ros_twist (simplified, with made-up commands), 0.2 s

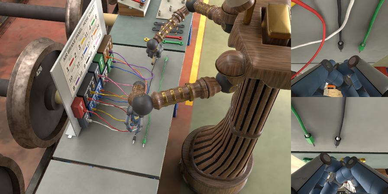R 600 -443 58, 2 -57 -82, 73 -55 40, 0, tips 0 28 135, -29 2 100, 0 27 179, -27 0 179. L 596 296 64, 1 57 -82, -73 -56 -40, 0, tips 0 -28 136, -29 -1 100, 0 -27 179, -27 0 179. Base. Camera 221 1337 1705, 17 -62 -77, -98 -22 -4

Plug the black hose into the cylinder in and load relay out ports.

right_twist: {linear: {x: -0.024, y: 0.011, z: -0.042}, angular: {x: 0.00, y: 0.00, z: -0.10}}
right_gripper: {position: 0.000}
right_thumb: {thumb_x: 0.000, thumb_y: 0.000, thumb_z: 0.000}
right_index: {index_x: 0.000, index_y: 0.000, index_z: 0.000}
right_middle: {middle_x: 0.000, middle_y: 0.000, middle_z: 0.000}
right_ring: {ring_x: 0.000, ring_y: 0.000, ring_z: 0.000}
left_twist: {linear: {x: -0.018, y: 0.059, z: -0.064}, angular: {x: 0.00, y: -0.01, z: 0.15}}
left_gripper: {position: 0.000}
left_thumb: {thumb_x: 0.000, thumb_y: 0.000, thumb_z: 0.000}
left_index: {index_x: 0.000, index_y: 0.000, index_z: 0.000}
left_middle: {middle_x: 0.000, middle_y: 0.000, middle_z: 0.000}
left_ring: {ring_x: 0.000, ring_y: 0.000, ring_z: 0.000}
cmd_vel: {linear: {x: 0.000, y: 0.000}, angular: {z: 0.00}}
